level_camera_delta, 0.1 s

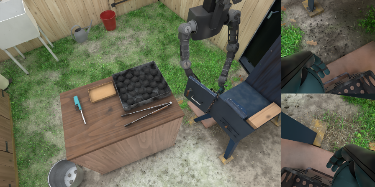R 587 1717 939, 61 79 -3, -76 57 -31, 67, tips 15 5 124, 21 87 125, 4 88 125, -12 88 121. L 802 1717 1036, -41 79 -45, -76 -57 -32, 67, tips 15 -6 124, 21 -88 125, 4 -88 125, -12 -87 122. Base. Camera 1870, -7 84 54, 100 8 0

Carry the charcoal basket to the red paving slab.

R498459503500500500497t500502501i500498500m500499500r500499500 L496459502500500500497t500499500i500501500m500502500r500500500 B500500500
